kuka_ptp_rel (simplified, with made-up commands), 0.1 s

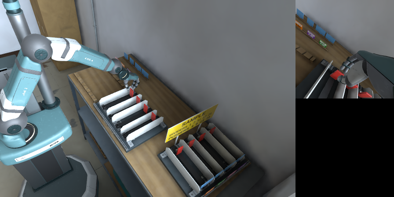R joints -90 27 102 16 5, 45 598 134, -5 -2 -100, 7 100 -3, 18, tips 14 30 124, 24 63 126, 7 63 125. Torso joints 589. Base. Camera 778 112 948, -53 46 -72, 59 80 7

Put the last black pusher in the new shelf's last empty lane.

PTP_REL {A1 -0.05, A2 -3.03, A3 4.96, A4 -1.92, A5 0.04}
GRIP(17.6)
